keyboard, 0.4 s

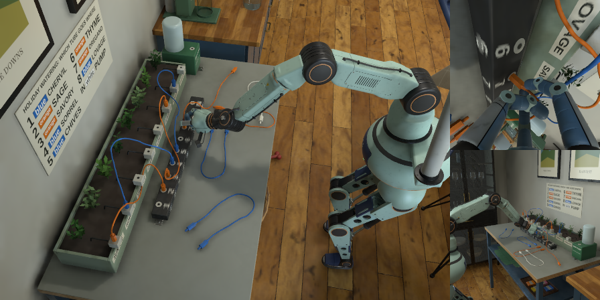R -152 1189 1118, -72 52 46, -43 -85 29, 14, tips 0 27 105, 8 3 143, -8 3 143. Base. Camera 2072, 0 77 64, 100 -1 0

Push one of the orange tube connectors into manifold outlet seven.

> z11 thumb 0 -1 0 index 22 11 6 middle -22 10 7
